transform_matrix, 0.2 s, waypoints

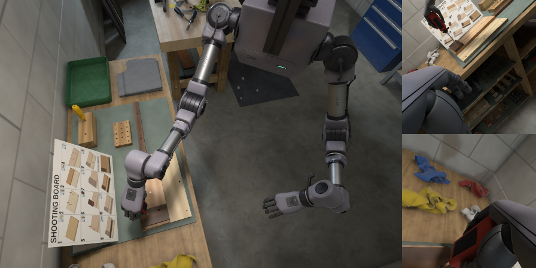R 733 -246 213, 1 0 -100, 99 15 1, 35, tips 8 24 123, 23 72 125, 5 76 126, -13 75 122, -32 68 110. L 490 249 162, 0 0 -100, -47 88 0, 88, tips 15 5 124, 25 -98 126, 5 -98 125, -15 -99 122, -38 -94 107. Base. Camera 817 17 1109, -46 -18 -87, -40 92 2
right matrix: -0.151 0.989 0.006 0.733 0.989 0.151 -0.001 -0.246 -0.002 0.005 -1.000 0.213; gripper: 0.035; thumb: 0.008 0.024 0.123; index: 0.023 0.072 0.125; middle: 0.005 0.076 0.126; ring: -0.013 0.075 0.122; little: -0.032 0.068 0.110
left matrix: -0.884 -0.467 0.000 0.490 -0.467 0.884 -0.003 0.249 0.001 -0.003 -1.000 0.162; gripper: 0.088; thumb: 0.015 0.005 0.124; index: 0.025 -0.098 0.126; middle: 0.005 -0.098 0.125; ring: -0.015 -0.099 0.122; little: -0.038 -0.094 0.107
base: 0.000 0.000 0.000

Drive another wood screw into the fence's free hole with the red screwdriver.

right matrix: -0.137 0.991 -0.015 0.726 0.991 0.137 -0.007 -0.246 -0.005 -0.015 -1.000 0.199; gripper: 0.021; thumb: 0.018 0.058 0.111; index: 0.021 0.052 0.119; middle: 0.005 0.062 0.122; ring: -0.013 0.069 0.121; little: -0.032 0.069 0.110
left matrix: -0.884 -0.467 -0.001 0.488 -0.467 0.884 -0.002 0.249 0.002 -0.002 -1.000 0.161; thumb: 0.015 0.004 0.125; middle: 0.005 -0.098 0.126; little: -0.039 -0.096 0.106
